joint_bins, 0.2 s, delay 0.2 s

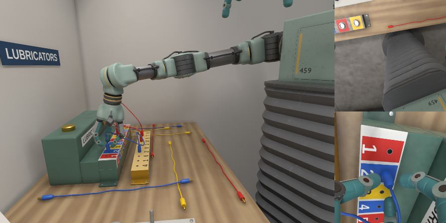R joints 79 26 -82 42 97 -93 86, 699 -340 123, 18 -16 -97, 74 -63 24, 29, tips 0 -22 146, 19 11 146, -21 12 147. L joints 130 8 -85 85 -97 129 -53, 383 -23 518, 0 0 -100, 0 -100 0, 142, tips 0 82 147, 71 -41 147, -71 -41 147. Torso joints 477. Base. Camera 761 344 384, -39 -89 -23, -91 41 -3

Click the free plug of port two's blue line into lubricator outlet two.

132 130 129 133 131 121 132 55 128 128 128 128 128 128 129 128 128 128 128 128 128 128 128 128 255 128 128 128 128 128 128 128 128 128 128 128 128 128
